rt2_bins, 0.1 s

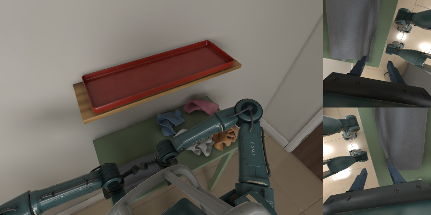R 332 -101 53, 0 1 -100, 100 1 0, 59. L 333 94 49, -1 0 -100, -100 0 1, 59. Base. Camera 53 44 836, 60 -29 -75, -44 -90 -1

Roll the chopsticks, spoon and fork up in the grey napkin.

0 139 133 131 132 128 125 46 140 126 131 123 128 126 57 128 128 128
